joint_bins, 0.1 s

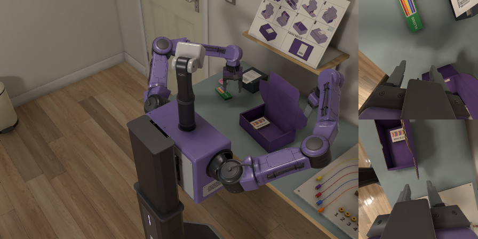R joints 113 36 82 74 -27 -109 -9, 583 -158 1012, 3 27 -96, 99 -12 0, 44. L joints 135 48 44 98 -35 -93 111, 519 274 914, 1 -1 -100, 74 -68 1, 64. Torso joints 631. Base. Camera -569 -929 2125, 40 64 -65, 82 -57 -6

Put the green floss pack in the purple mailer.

128 128 128 128 128 128 128 118 127 132 122 118 126 129 137 173 128 128 128 128
